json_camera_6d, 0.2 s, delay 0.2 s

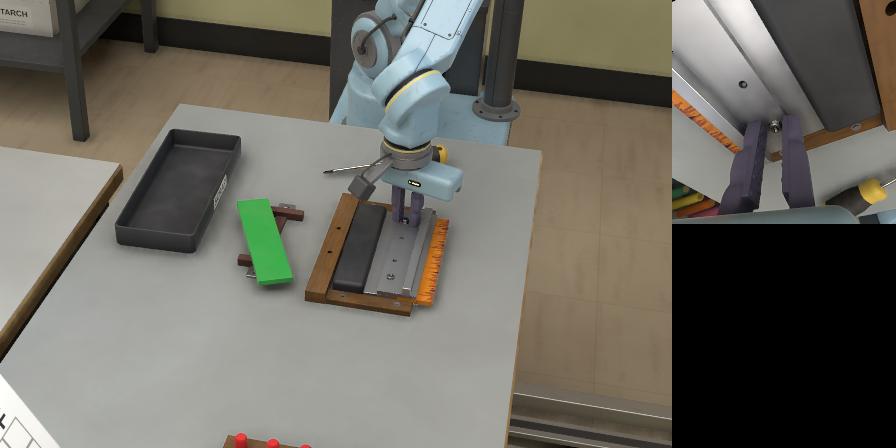R 91 -15 1547, -2 82 58, -87 -30 39, 14. Camera 903, 3 -82 -57
{"arm": {"position": [0.091, -0.015, 1.547], "rotation": [-0.486, 0.496, -0.719, -0.874, -0.297, 0.386], "gripper": 0.014}}

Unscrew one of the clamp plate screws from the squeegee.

{"arm": {"position": [0.092, -0.015, 1.547], "rotation": [-0.583, 0.459, -0.670, -0.812, -0.351, 0.466], "gripper": 0.008}}
